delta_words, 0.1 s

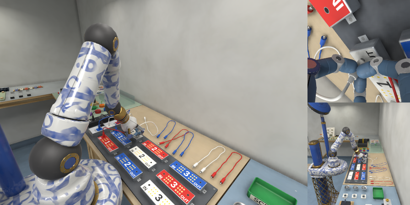R -81 490 728, 42 83 37, -87 26 42, 5, tips 0 -11 134, 5 3 128, -12 9 133. Base. Camera 538, 1 37 93, 100 -1 0

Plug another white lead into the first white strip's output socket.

R up 1 tipnear 2 tipleft 2 open 1t500497498i507504503m500497497 B500500500
